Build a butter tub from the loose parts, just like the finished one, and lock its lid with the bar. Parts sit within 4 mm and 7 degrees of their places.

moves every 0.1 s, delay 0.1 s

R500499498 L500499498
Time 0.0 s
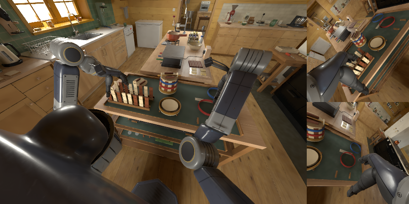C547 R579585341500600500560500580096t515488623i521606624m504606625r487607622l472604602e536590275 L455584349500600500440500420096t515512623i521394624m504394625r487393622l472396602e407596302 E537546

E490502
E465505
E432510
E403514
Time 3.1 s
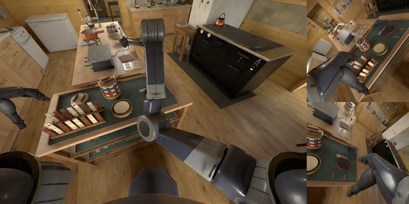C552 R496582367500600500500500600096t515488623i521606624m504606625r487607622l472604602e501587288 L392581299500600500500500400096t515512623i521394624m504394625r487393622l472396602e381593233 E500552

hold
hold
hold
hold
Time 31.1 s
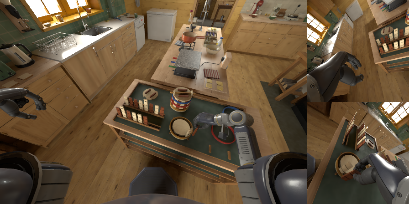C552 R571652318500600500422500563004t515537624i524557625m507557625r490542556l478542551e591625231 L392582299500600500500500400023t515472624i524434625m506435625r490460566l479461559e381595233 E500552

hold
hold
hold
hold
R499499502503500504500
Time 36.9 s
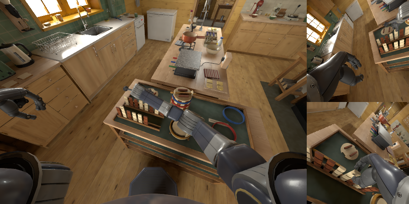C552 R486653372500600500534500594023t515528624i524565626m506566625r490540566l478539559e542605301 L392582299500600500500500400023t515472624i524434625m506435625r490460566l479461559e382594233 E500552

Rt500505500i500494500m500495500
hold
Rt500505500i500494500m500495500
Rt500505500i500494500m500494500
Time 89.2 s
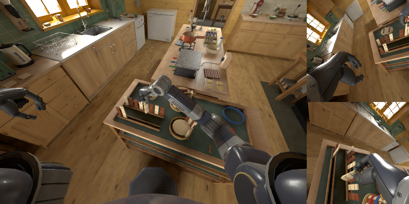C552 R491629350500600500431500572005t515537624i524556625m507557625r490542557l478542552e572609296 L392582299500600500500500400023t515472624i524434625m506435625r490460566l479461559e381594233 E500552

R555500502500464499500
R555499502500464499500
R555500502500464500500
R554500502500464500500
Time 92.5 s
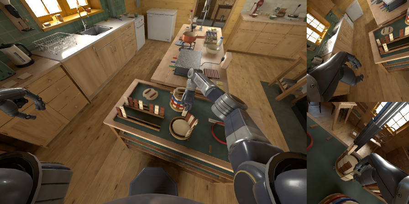C552 R560652353500600500470500405005t515536624i524556625m507557625r490543556l478542551e576587307 L392581299500600500500500400023t515472624i524434625m506435625r490460566l479461559e381594233 E500552

R498501490496502502500
R498502492498501501500
R500503494
R501504497
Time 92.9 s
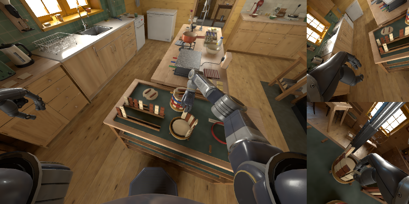C552 R559652350497600494467493406005t515536624i524555625m507557625r490543556l478542551e576588307 L392581299500600500500500400023t515472624i524434625m506435625r490460566l479461559e381594233 E500552

R501504499
R501503500
R502501502
R502502501501501499500
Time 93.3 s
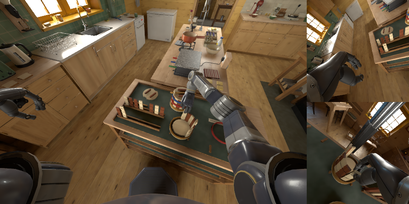C552 R559654349496600494467493406005t515536624i524555625m507557625r490543556l478542551e575589307 L392581299500600500500500400023t515472624i524434625m506435625r490460566l479461559e381594233 E500552

R502506497502502499500
R502510494503503499500
R501510494503503500500
R501508494502503500500
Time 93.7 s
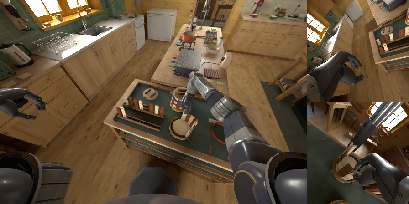C552 R560657349498600496464496407005t515536624i524555625m507556625r490543556l478542551e577590306 L392581299500600500500500400023t515472624i524434625m506435625r490460566l479461559e381594233 E500552

R501505496
hold
hold
hold
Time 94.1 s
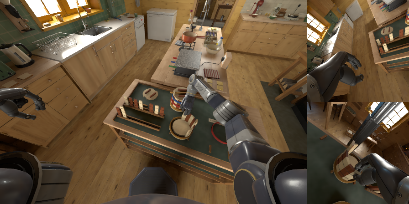C552 R559659348498600498462497408005t515536624i524555625m507556625r490543556l478542551e579593304 L392581299500600500500500400023t515472624i524434625m506435625r490460566l479461559e381594233 E500552

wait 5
R501500498
hold
hold
Rt501509498i499495499
Rt500503499i500498499m500498499
Rt500499500i500501500m500501500
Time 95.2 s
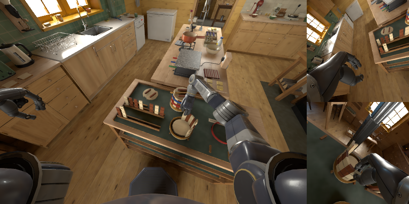C552 R560659348498600498462497408005t515536624i524556625m507556625r490543556l478542551e579593304 L392581299500600500500500400023t515472624i524434625m506435625r490460566l479461559e381594233 E500552

R501498499t500498500i500502500m500502500
R501487499t500497500i500503500m500504500
R501475499500502500500t500496500i500504500m500504500
R501470498500513501500t500494500i500508500m500507500r500500503l500499501
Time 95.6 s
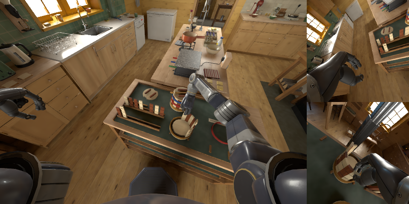C552 R560656348498600498462497408010t515533624i524558625m507559625r490543556l478542551e580592303 L392581299500600500500500400023t515472624i524434625m506435625r490460566l479461559e381594233 E500552

R501471498501524502500r500500504l501498505e525500486
R502473498501531503500r500499504l501498504e528505481
R502474497500534504500r500498506l501498504e526510477
R502475497500534504500r500497504l500499505e524514473
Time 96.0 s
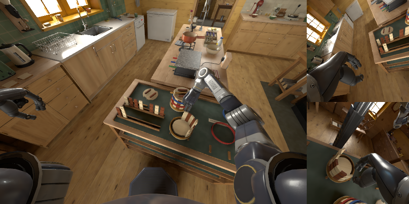C552 R560644348494600500431496428022t515528624i524565625m507565625r490542560l479540555e590593298 L392582299500600500500500400023t515472624i524434625m506435625r490460566l479461559e381594233 E500552

R502475496500534504500r500498503e521515471
R502475494500534504500r500500502e519517468
R503475492500535503500r500500502
R504476490500535503500
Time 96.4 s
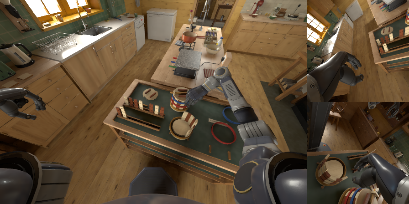C552 R560633347490599505405492471023t515528624i524566625m507566625r490540565l478539559e600599285 L392582299500600500500500400023t515472624i524434625m506435625r490460566l479461559e381594233 E500552

R504477489501534504500
R504478488501534504500
R504478487500534503500
R505477486500534503500e500515469
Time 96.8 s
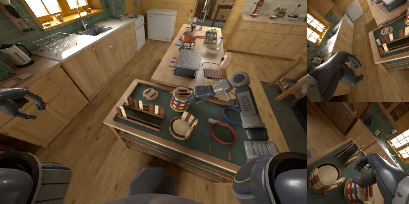C552 R562623343490599511403487522023t515528624i524566625m507566625r490540566l478539559e603609269 L392581299500600500500500400023t515472624i524434625m506435625r490460566l479461559e381594233 E500552

R505477485500534504500
R504478485500534504500
R504478486500534503500
R505478486500534503500
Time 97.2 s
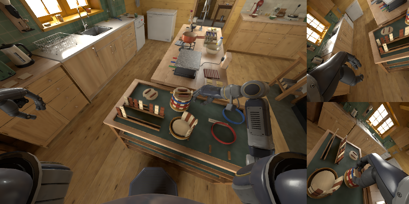C552 R564613337492598517428483567023t515528624i524566625m507566625r490540566l478539559e602616257 L392581299500600500500500400023t515472624i524434625m506435625r490460566l479461559e381594233 E500552

R505478486500534504500
R504478486500534504500e501499499
R504478487500533503500
R504480488500530503500
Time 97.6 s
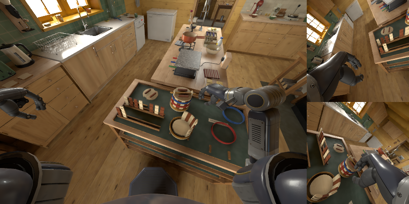C552 R566604332497598520471480593023t515528624i524566625m507566625r490540566l478539559e600618253 L392582299500600500500500400023t515472624i524434625m506435625r490460566l479461559e381594233 E500552

R504483490500525503500
R502490494500515502500
hold
hold
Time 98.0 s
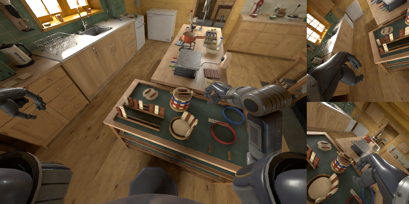C552 R567598329500598521501479598023t515528624i524566625m507566625r490540566l478539559e602615259 L392581299500600500500500400023t515472624i524434625m506435625r490460566l479461559e381594233 E500552

R501500498500500500500
hold
B500500499
B500496492
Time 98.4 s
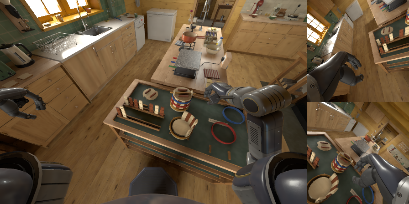C552 R567598329500598521501479598023t515528624i524566625m507566625r490540566l478539559e602615259 L392581299500600500500500400023t515472624i524434625m506435625r490460566l479461559e381594233 E500552

B499490480
B498482465
R506501499 B498475452
B497470441
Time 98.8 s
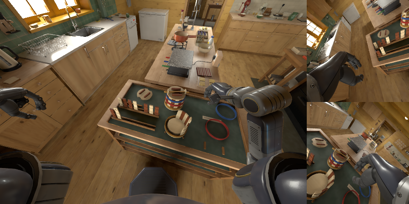C552 R568597329500598521500479598023t515528624i524566625m507566625r490540566l478539559e604615259 L393582299501600500500500400023t515472624i524434625m506435625r490460566l479461559e383594233 E500552

B496466434
B495464429
B496464428
B496465429
